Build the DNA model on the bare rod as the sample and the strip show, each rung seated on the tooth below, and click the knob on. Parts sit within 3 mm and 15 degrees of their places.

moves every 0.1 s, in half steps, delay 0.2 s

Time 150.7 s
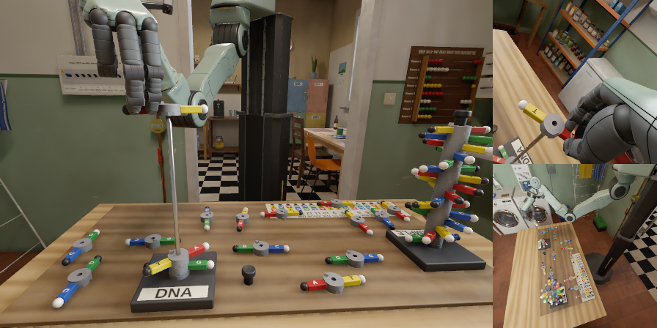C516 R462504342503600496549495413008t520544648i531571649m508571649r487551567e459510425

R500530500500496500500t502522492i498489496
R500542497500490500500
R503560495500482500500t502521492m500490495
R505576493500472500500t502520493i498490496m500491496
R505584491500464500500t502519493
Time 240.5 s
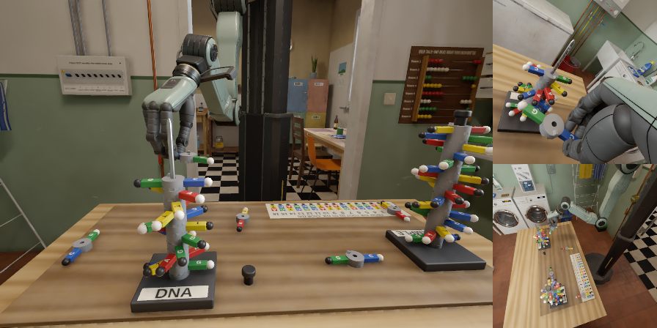C516 R461530383498600496457495410009t520542648i531571650m508570649r487552568e481515486

R489430428499442498500t501513496i499493498
R498436426499440498500t501512496i499494498m500495497
R507446421499440498500t501510497i499495498m500496498
R517454418499442498500t501509498i499496499m500497499
R522468424500448500500m500496499
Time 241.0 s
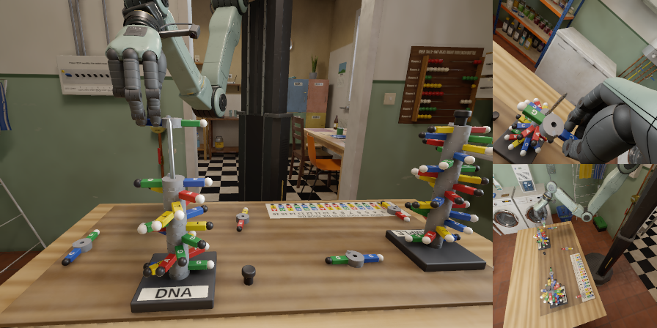C516 R457508361501600495518495402009t520542648i531570650m508570649r487552568e468504457

R526480434500456500500t501510497
R521494454499466498500t501508497
R514504473499478498500t500506499i499497499m500497499
R508506488500490500500t500504499m500498499
Rr500499501
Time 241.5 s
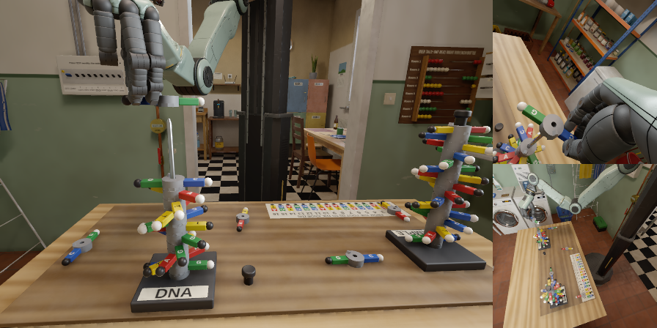C516 R462500342503600496561495421009t520542648i531570650m508571650r487552568e461487436

Ri500498499r500499502
Rt500504499r500499503
R500504500t500503499r500499503
R500510500499500498500t501505499r500499503
R501518502t501507498i499497499m499497499r500500501
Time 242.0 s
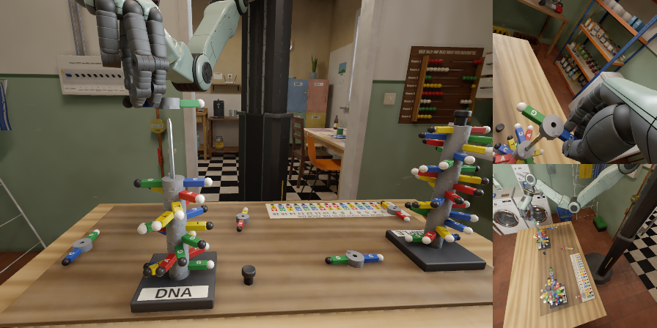C516 R463500340503600496564495423010t519541649i531570650m509571650r487550570e461485434

R501524502t501508498i499496499r500501499
R500526500r500501497
R500528500t501508498m500496499
R500532500r500501497
R500548500
